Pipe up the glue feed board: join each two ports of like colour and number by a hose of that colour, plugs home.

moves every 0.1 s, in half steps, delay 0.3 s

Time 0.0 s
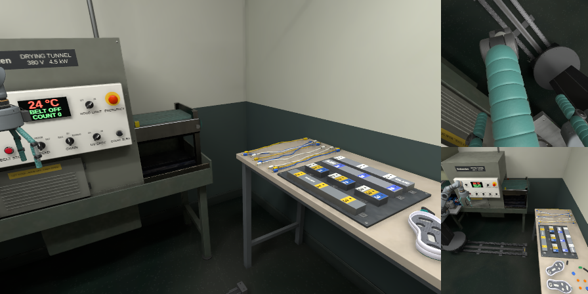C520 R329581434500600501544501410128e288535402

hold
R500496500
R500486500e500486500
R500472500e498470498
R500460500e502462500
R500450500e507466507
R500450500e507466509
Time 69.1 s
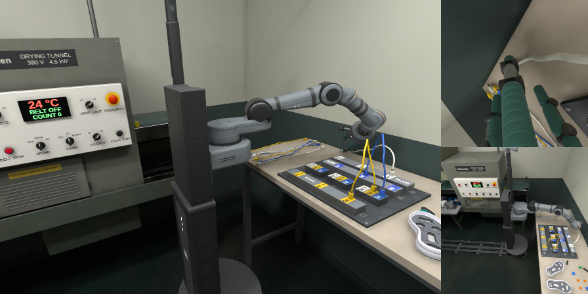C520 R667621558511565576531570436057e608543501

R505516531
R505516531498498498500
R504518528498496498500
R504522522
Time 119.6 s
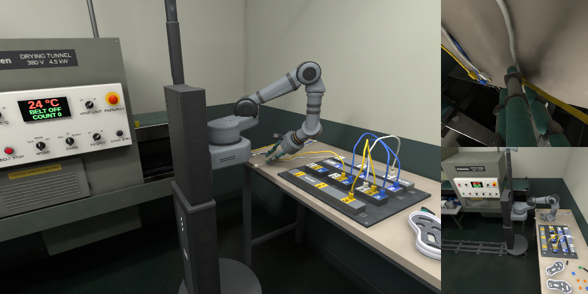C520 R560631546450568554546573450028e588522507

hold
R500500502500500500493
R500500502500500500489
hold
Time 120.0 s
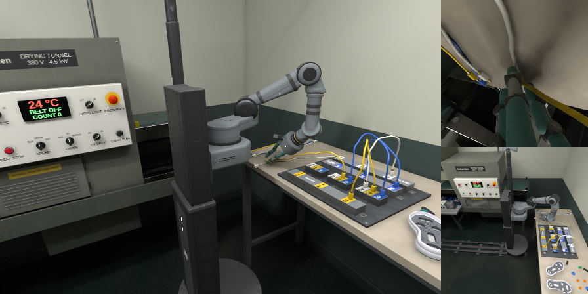C520 R560631546450568554546573450028e588522507

hold
hold
R500498500500500500481
R502488498
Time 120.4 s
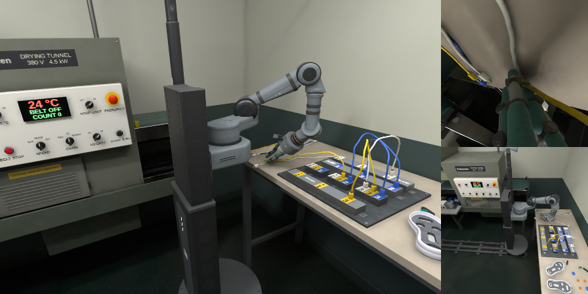C520 R560631546450568554546573450018e588523508

R507476495496502500500
R515456487490504499500
R526440480482506500500
R547442470468510499500
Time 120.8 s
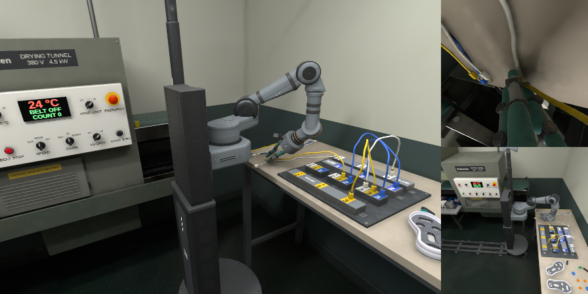C520 R560630546451568554546573450018e588522508

R568460460454516498500
R580488455446520493500
R580510453445522489500
R569514446445526481500
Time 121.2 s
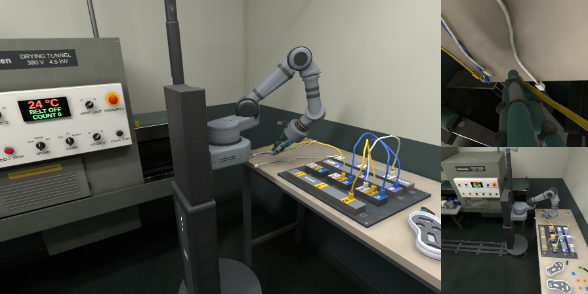C520 R568618541455578543544561434017e579508511

R552502436446528473500
R527478424449528467500e417462531
R505456416449526467500
R496446411448528473500
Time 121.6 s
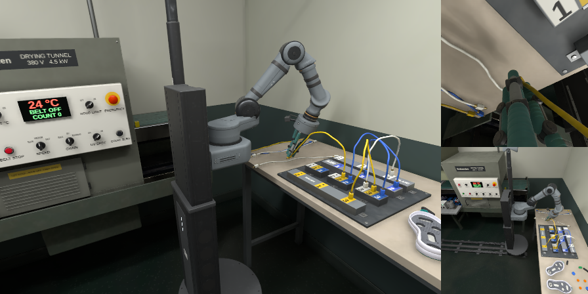C520 R583619530469594516533526409017e573502518

R498446409446530479500
R499466416449530484500
R500492428457526486500
R501516448467518487500
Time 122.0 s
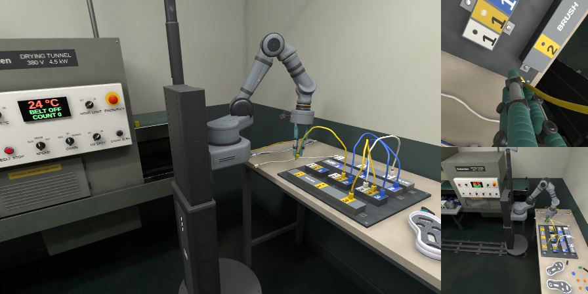C520 R585610512491598484514486402017e554494523

R501532468479510490500
R499530486488506495500
R499522494
R498512498498500498500
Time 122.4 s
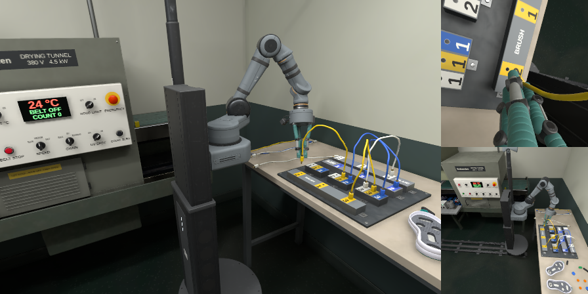C520 R585609499496591460495459409017e551494527

hold
hold
hold
hold
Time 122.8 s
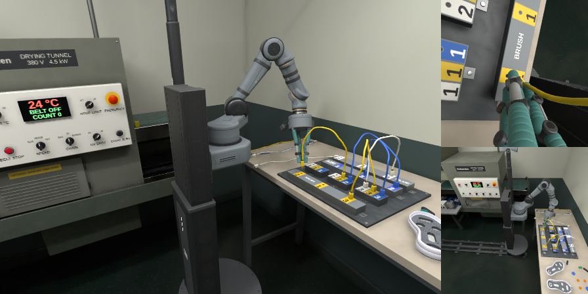C520 R585613497497590456493456410017e555497528

R502512498502500502500
R502524496504500504500
R502526496
R500520498
R498518502
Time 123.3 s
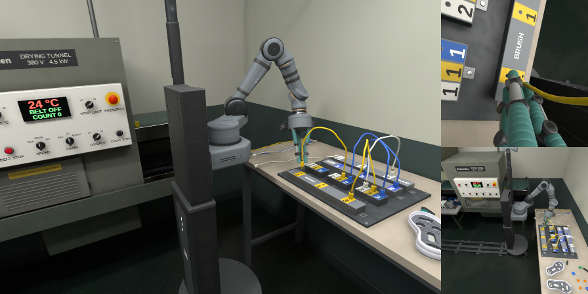C520 R585614497497590457493456410017e555498528

R498520502
hold
R502508500
hold
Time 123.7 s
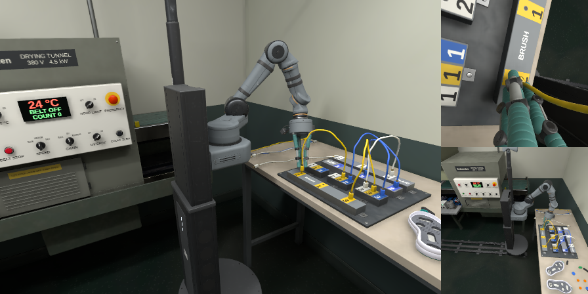C520 R585619497496590458494457410017e559501528

hold
R502520500504500500500
R500532498
R500534500504500500500
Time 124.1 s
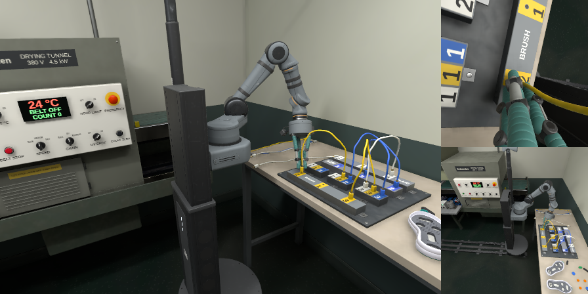C520 R585620497496590457493457410017e560501528

R502538500
R502534500
hold
hold
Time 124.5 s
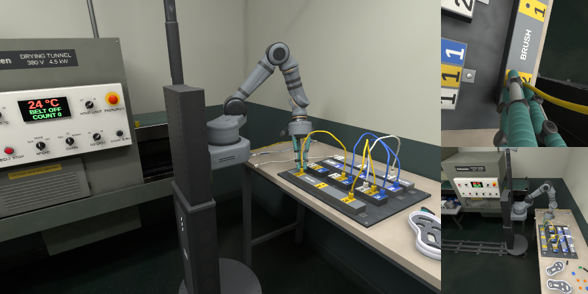C520 R585622497496590457493457410017e561503528

R502514500504500500500
R502500500502500500500
R502498500500500500500
hold
